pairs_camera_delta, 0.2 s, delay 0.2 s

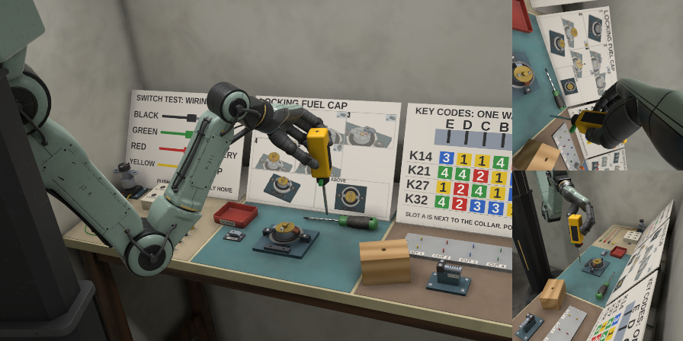R 131 -33 1493, 73 66 16, 25 -48 84, 36, tips 21 27 149, 27 82 150, 5 82 150, -16 82 145. Camera 949, -16 -87 -46

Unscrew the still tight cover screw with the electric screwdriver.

position x=-61 y=-1 z=+71 rotation rx=+0.6 ry=+4.4 rz=+2.3 grip=-15 thumb thumb_x=+0 thumb_y=+36 thumb_z=-12 index index_x=-1 index_y=-21 index_z=-6 middle middle_x=+0 middle_y=-10 middle_z=-3 ring ring_x=+0 ring_y=-4 ring_z=-1
